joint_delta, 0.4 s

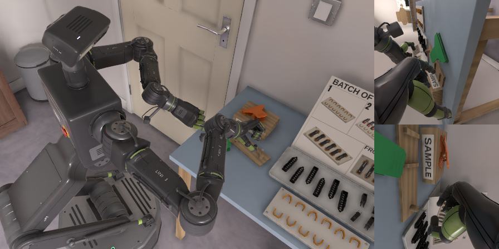R joints 77 84 -75 129 36 -65 6, 477 -409 79, 41 -66 -63, 85 53 -1, 12, tips 17 28 107, 17 66 108, 7 44 74, -10 41 66, -21 39 59. L joints 85 -1 -91 116 27 -77 17, 387 -178 51, 77 2 -64, -3 100 0, 59, tips 15 4 124, 15 -97 125, 7 -44 74, -10 -40 66, -22 -39 60. Torso joints 252. Base. Camera -155 -774 892, 43 53 -73, 81 -59 5

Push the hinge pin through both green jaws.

R475529486507406586475499t500500500i500500500m500500500r500500499l500500500 L500500500500500500500499t500500500i500500500m500500500r500500500l500500500 B500500500
